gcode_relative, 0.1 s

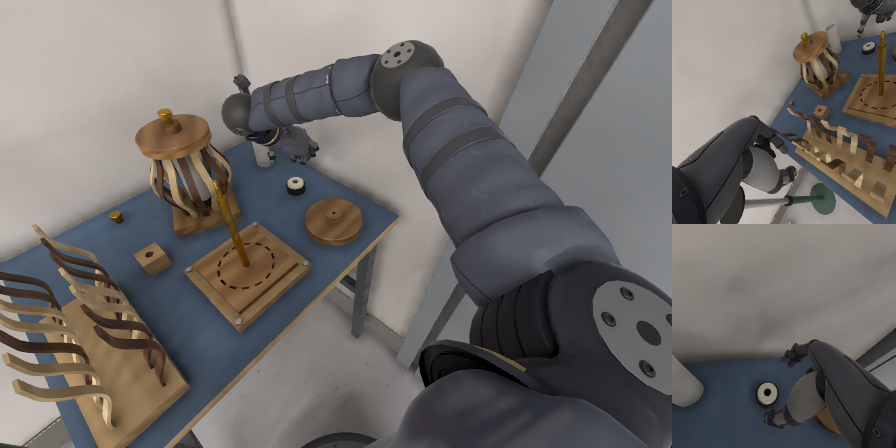R 689 -352 134, 42 -9 -91, -29 -96 -4, 76, tips 15 1 124, 23 92 126, 6 93 126, -10 41 65, -21 39 59. L 490 211 310, 0 0 -100, -95 32 0, 11, tips 15 -29 124, 15 -65 125, 6 -44 74, -10 -40 66, -22 -39 60. Base. Camera 113 -49 570, 53 -42 -73, -62 -79 0

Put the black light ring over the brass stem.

T1 G91 G1 X4.8 Y-4.0 Z-11.9 A-1.1 B-0.6 C2.5 S76.1
T2 G91 G1 X0.0 Y0.0 Z0.0 A0.0 B0.0 C0.0 S10.8
